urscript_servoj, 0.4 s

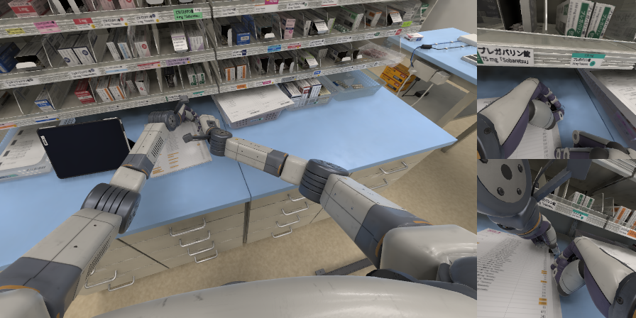R joints 52 8 -70 65 -12 -38 93, 726 67 813, 46 37 -80, 88 -5 48, 0, tips 21 44 80, 17 48 125, 6 43 75, -10 41 66, -22 39 60. L joints 50 5 -28 44 34 -33 43, 805 74 814, 28 -63 -73, -94 -33 -7, 0, tips 17 -36 122, 17 -55 123, 7 -44 73, -10 -40 65, -21 -40 59. Torso joints 660. Camera 121 -12 1365, 61 -9 -79, -14 -99 0
servoj([0.9054, 0.1414, -1.2301, 1.1326, -0.2059, -0.6572, 1.6204]) # right
rq_move(255) # right
set_thumb([0.021, 0.044, 0.080]) # right
set_index([0.017, 0.048, 0.125]) # right
set_middle([0.006, 0.043, 0.075]) # right
set_ring([-0.010, 0.041, 0.066]) # right
set_little([-0.022, 0.039, 0.060]) # right
servoj([0.8731, 0.0958, -0.4907, 0.7743, 0.5943, -0.5722, 0.7451]) # left
rq_move(255) # left
set_thumb([0.017, -0.036, 0.122]) # left
set_index([0.017, -0.055, 0.123]) # left
set_middle([0.007, -0.044, 0.073]) # left
set_ring([-0.010, -0.040, 0.065]) # left
set_little([-0.021, -0.040, 0.059]) # left
set_torso([0.660])

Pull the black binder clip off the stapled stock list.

servoj([0.9032, 0.1287, -1.2345, 1.0922, -0.2039, -0.6389, 1.6223]) # right
set_thumb([0.021, 0.044, 0.081]) # right
set_index([0.016, 0.051, 0.124]) # right
set_middle([0.006, 0.044, 0.075]) # right
set_ring([-0.010, 0.040, 0.067]) # right
servoj([0.8845, 0.0905, -0.4915, 0.7426, 0.6101, -0.5609, 0.7277]) # left
set_thumb([0.021, -0.071, 0.104]) # left
set_index([0.024, -0.024, 0.104]) # left
set_middle([0.007, -0.044, 0.068]) # left
set_ring([-0.010, -0.040, 0.061]) # left
set_little([-0.021, -0.040, 0.055]) # left
